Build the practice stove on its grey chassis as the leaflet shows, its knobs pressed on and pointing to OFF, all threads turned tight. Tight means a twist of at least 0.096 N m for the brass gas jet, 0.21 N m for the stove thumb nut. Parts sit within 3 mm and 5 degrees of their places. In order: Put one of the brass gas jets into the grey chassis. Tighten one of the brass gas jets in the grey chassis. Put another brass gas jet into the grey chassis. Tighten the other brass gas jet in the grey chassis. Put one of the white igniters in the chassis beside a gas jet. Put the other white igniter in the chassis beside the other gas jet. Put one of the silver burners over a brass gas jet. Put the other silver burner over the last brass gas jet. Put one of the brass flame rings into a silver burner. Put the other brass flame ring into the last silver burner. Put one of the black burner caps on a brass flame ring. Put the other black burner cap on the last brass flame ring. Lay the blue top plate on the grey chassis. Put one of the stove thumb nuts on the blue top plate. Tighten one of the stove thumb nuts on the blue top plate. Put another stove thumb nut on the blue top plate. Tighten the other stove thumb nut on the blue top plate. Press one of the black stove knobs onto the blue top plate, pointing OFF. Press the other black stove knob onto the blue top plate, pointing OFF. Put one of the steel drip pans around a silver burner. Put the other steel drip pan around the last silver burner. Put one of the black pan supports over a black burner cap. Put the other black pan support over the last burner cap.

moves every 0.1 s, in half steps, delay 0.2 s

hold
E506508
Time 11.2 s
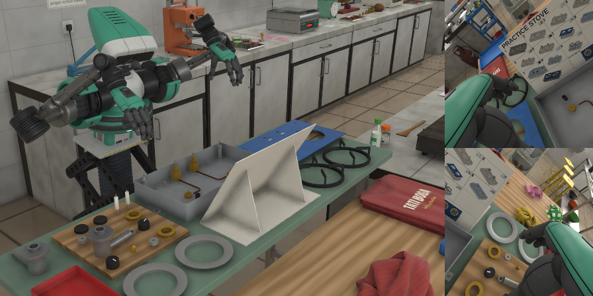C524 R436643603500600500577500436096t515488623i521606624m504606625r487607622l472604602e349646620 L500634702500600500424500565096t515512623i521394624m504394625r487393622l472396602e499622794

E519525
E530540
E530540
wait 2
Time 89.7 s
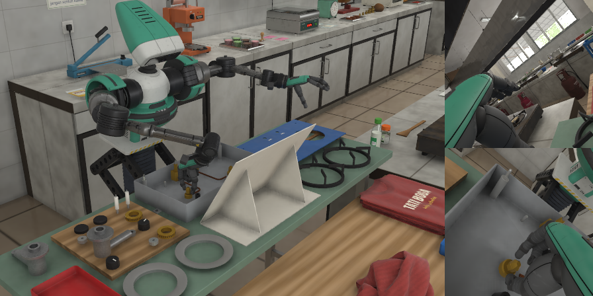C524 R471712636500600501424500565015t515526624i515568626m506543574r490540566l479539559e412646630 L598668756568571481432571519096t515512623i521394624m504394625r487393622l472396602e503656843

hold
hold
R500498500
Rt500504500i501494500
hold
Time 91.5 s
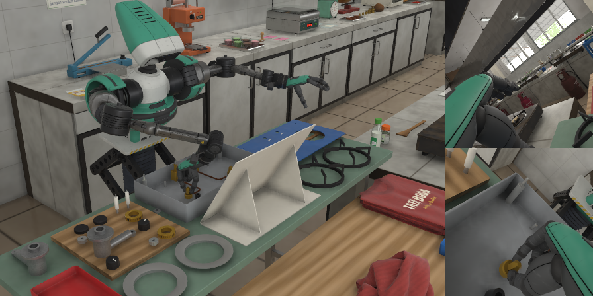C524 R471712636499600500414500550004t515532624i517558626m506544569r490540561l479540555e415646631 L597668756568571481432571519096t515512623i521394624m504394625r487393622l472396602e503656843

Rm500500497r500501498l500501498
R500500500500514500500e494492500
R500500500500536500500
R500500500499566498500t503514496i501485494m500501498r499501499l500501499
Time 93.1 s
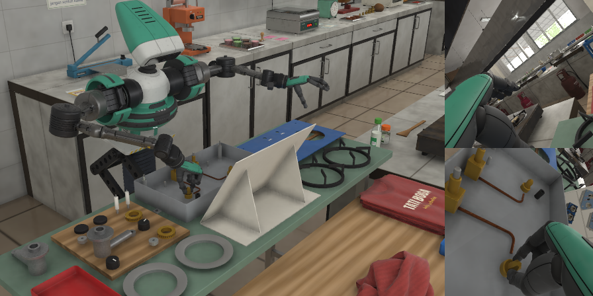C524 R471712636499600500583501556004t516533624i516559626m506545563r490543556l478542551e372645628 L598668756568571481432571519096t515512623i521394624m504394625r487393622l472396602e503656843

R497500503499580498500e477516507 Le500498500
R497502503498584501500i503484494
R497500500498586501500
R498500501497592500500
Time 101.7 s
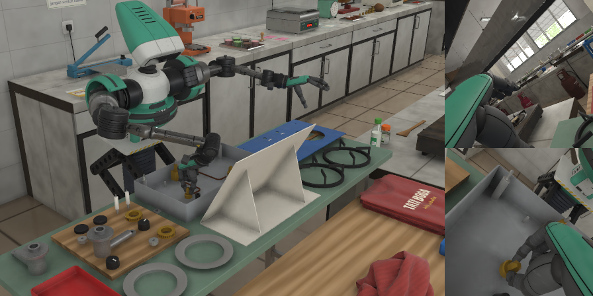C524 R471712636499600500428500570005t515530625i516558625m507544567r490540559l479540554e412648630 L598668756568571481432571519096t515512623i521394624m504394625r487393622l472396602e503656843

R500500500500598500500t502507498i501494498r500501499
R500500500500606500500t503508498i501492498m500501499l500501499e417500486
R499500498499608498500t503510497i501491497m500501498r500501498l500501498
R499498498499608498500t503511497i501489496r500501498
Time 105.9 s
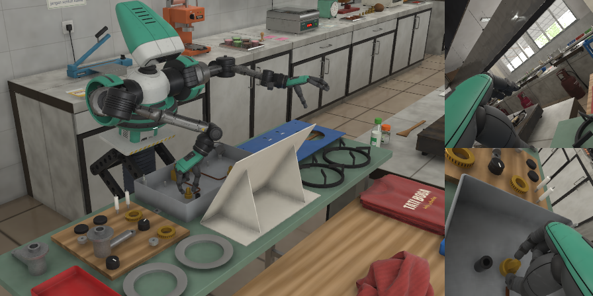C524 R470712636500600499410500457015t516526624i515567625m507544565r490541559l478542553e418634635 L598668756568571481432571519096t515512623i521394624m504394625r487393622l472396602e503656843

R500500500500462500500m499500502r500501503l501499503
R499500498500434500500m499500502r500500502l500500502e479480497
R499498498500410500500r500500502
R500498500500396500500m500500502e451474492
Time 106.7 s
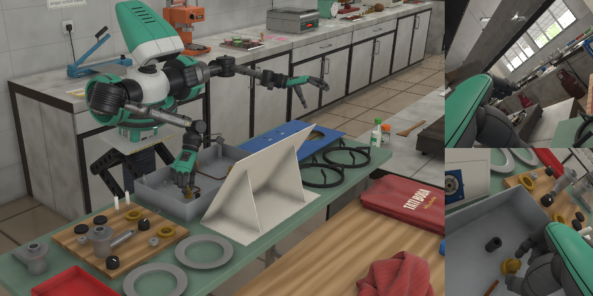C524 R470712636499600500471500404015t515526624i515568625m506543573r490540566l478539560e406629632 L597668756568571481432571519096t515512623i521394624m504394625r487393622l472396602e503656843

R500500500500392500500
R499498498500392500500e375554501
R499500498502394499500
R497500497502400499500
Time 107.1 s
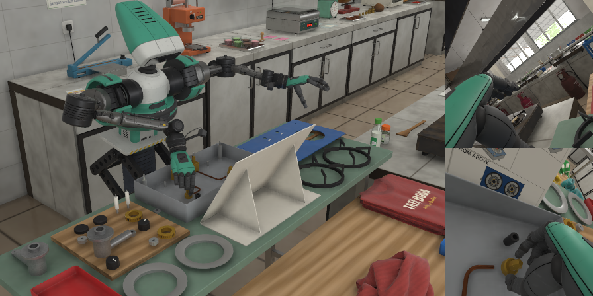C524 R471712636499600500547501412015t515526624i515568625m506543574r490540566l478539560e384637628 L597668756568571481432571519096t515512623i521394624m504394625r487393622l472396602e503656843

R500498497502406499500
R499500498502412499500
R500500497503418497500
R500500497504420499500
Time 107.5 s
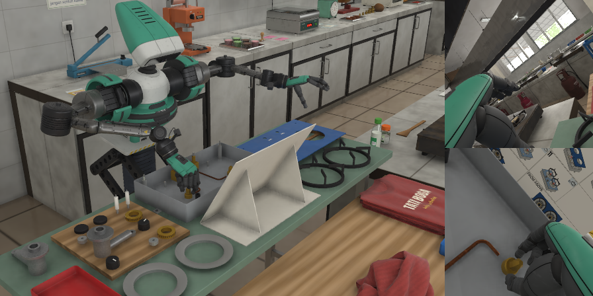C524 R470712636498600499591501458015t515526624i515568625m506543574r490540566l478539560e366645630 L597668756568571481432571519096t515512623i521394624m504394625r487393622l472396602e503656843

R502500499503420500500
R502500499500416500500
R502498499502414499500
R500498500503406500500e568500484
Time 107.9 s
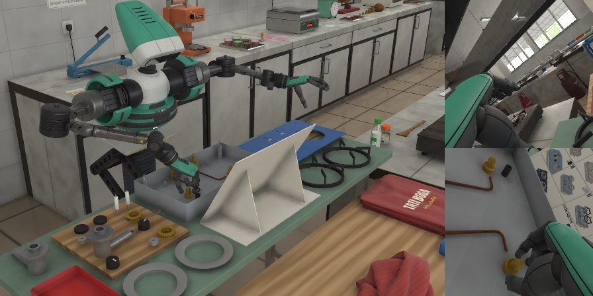C524 R470712636499600500598501517015t515526624i515568625m506543574r490540566l478539560e366646630 L597668756568571481432571519096t515512623i521394624m504394625r487393622l472396602e503656843

R501500502503396500500
R501498502502392499500
R500500503500392500500e595502495
R500500503500392500500
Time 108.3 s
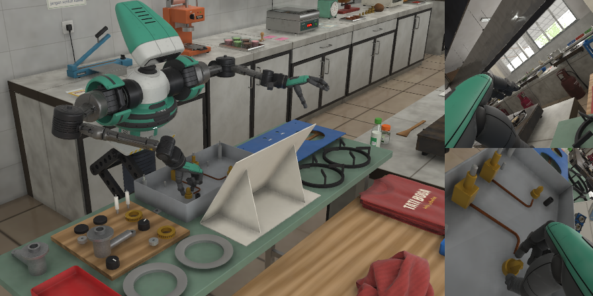C524 R471712636499600500560501580015t515526624i515568625m506543574r490540566l478539560e379647627 L597668756568571481432571519096t515512623i521394624m504394625r487393622l472396602e503656843

R498500501500390500500e599498508
R500502500498390501500
R499500498498392501500e584492518
R499500498498392501500
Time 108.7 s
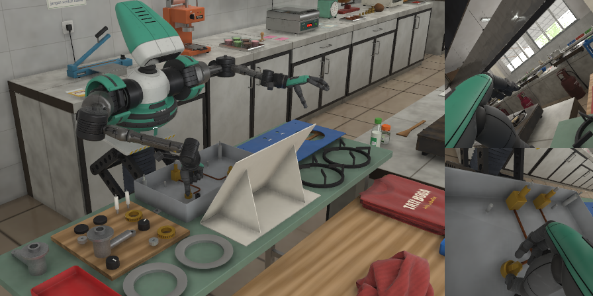C524 R471712636500600500496500600015t515526624i515568625m506543574r490540566l478539560e399647627 L597668756568571481432571519096t515512623i521394624m504394625r487393622l472396602e503656843

R499498498498394501500
R499500498498408501500e541488515
R499500498498430501500
R499498498497460500500
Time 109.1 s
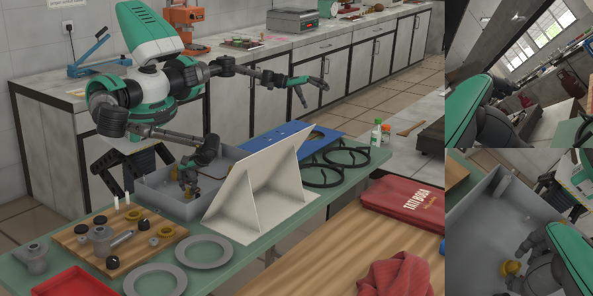C524 R470712636500600501421500561015t515526624i515568625m506543574r490540566l478539560e413647630 L598668756568571481432571519096t515512623i521394624m504394625r487393622l472396602e503656843

R500498500497484500500
hold
hold
hold
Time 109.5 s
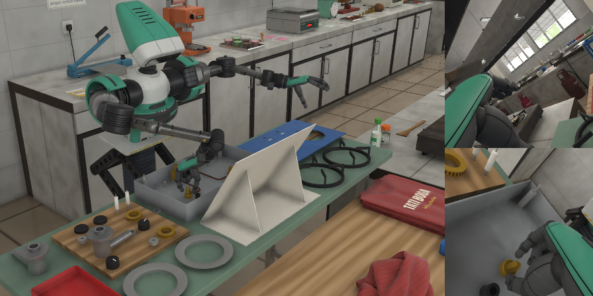C524 R470712636500600500405500531015t515526624i515568625m506543574r490540566l478539560e416645632 L598668756568571481432571519096t515512623i521394624m504394625r487393622l472396602e503656843

Rt500503500i500497500
hold
Rt500503500i500497500
Rt500503500i500497500
Ri500497500
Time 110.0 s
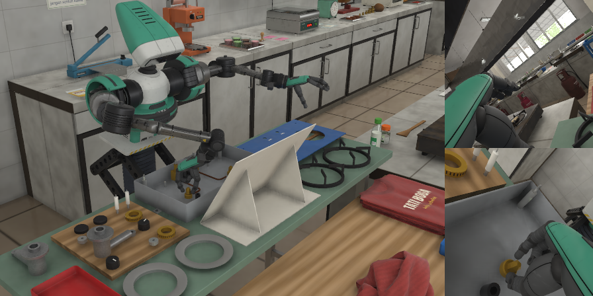C524 R470712636500600500405500531011t516529624i516566625m506543574r490540566l478539560e417645632 L597668756568571481432571519096t515512623i521394624m504394625r487393622l472396602e503656843

Rt499503500i500496500
Rt499498500i500496500
Ri500496500
Ri500496500
Ri500496500
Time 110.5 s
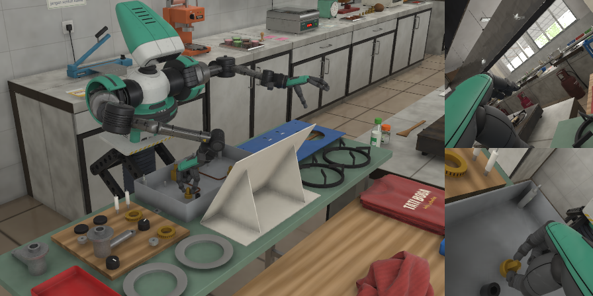C524 R471712636500600500405500531007t515530624i516561625m506543574r490540566l478539560e417645632 L598668756568571481432571519096t515512623i521394624m504394625r487393622l472396602e503656843

Ri500495500
Rt501505499i501496498
Rt501513497i502488495m500500497r500500497l501500498
Rt502521494i504481491
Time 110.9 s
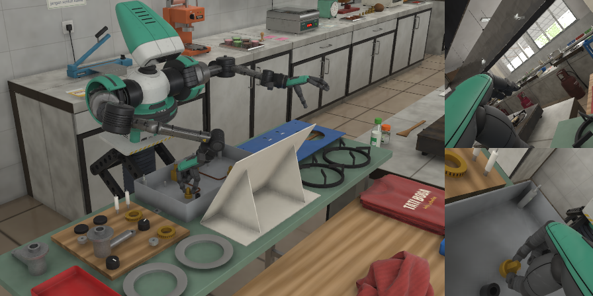C524 R470712636500600500405500531008t515528624i516558626m506543574r490540566l478539560e416645632 L597668756568571481432571519096t515512623i521394624m504394625r487393622l472396602e503656843

Rt502522492i504479490m500500497r500500497l501500497
R499498498500504500500i503478490m500500497r500500497
R499498498500522500500t504521493i501478490m500500497r500500497l501500498
R500498500500546500500m500500497r500500497l501500498
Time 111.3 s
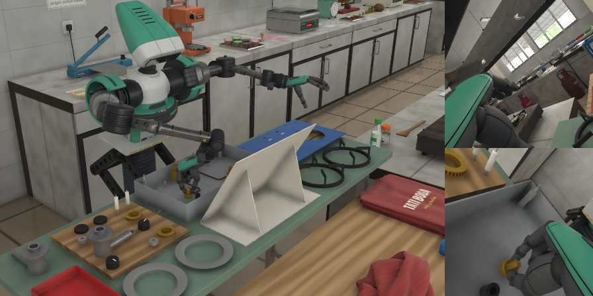C524 R470712636500600500405500531003t514532623i519557625m506543571r490540563l479539557e416645632 L598668756568571481432571519096t515512623i521394624m504394625r487393622l472396602e503656843

R500500500500574500500m500500497r500500497l500500498e477506491
R500500500500594500500
R500500500500606500500t507521492m500500497r500501497l500500498
R499500498500608500500e429504481
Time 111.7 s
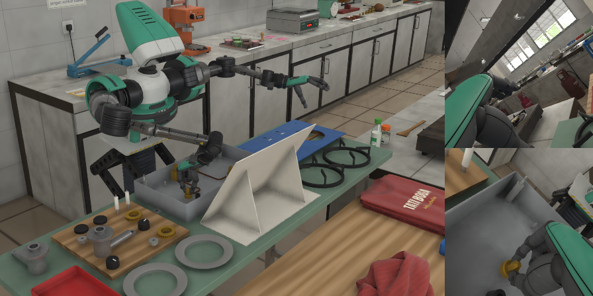C524 R470712636500600500415500552003t513532624i518556625m506543568r490540560l479539555e414646631 L598668756568571481432571519096t515512623i521394624m504394625r487393622l472396602e503656843

R499500498499608498500
R499500498499608498500t508521492m500501498r499501499l500501499
R497500497499608498500e400498493
R497500497500610500500
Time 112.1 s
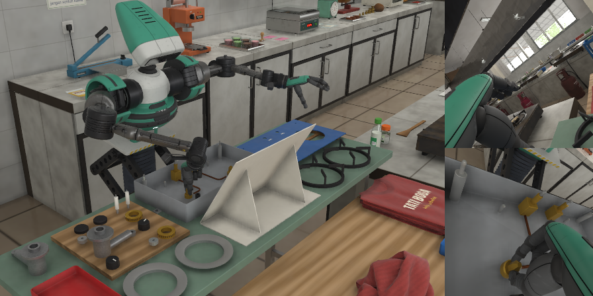C524 R471712636499600499483501598003t512532623i518556625m506544565r490541557l479539553e400647627 L598668756568571481432571519096t515512623i521394624m504394625r487393622l472396602e503656843

R496500498499610498500t508521492i502479490m500501499r500502499l500501499
R496500498499608498500e405494512
R496500498500602497500
R494500500499594498500t509520493i502478490
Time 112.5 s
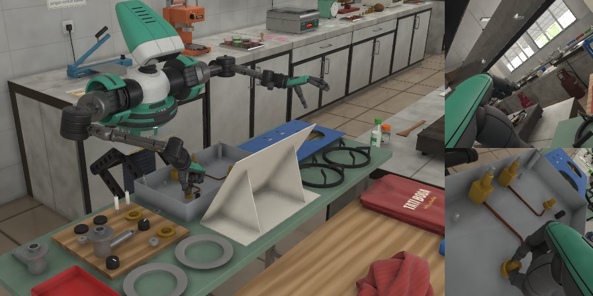C524 R471712636499600500549501587003t513533623i518557625m506545563r490542556l478540552e381647627 L598668756568571481432571519096t515512623i521394624m504394625r487393622l472396602e503656843

R496500501499588498500
R494500502499584498500
R495500504500580500500e475514508
R495500504500574500500
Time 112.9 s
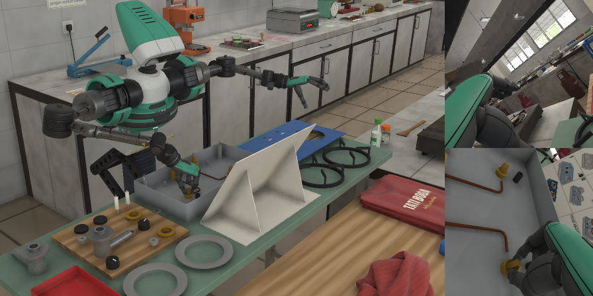C524 R471712635499600500597501526003t516533623i516558625m506545562r490543556l478541551e367646629 L598668756568571481432571519096t515512623i521394624m504394625r487393622l472396602e503656843

R498500504497564500500t503519493l500501500
R498498504497548500500
R498498504497532500500
R497500503500528500500
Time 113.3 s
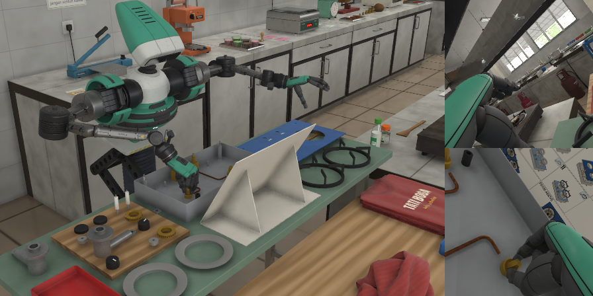C524 R471712635500600500596500473003t517534623i516558625m506545562r490543556l478542551e365648630 L598668756568571481432571519096t515512623i521394624m504394625r487393622l472396602e503656843

R497498503500530500500
R497498503498534501500
R497500503498536501500
R497500503498536501500e528490492
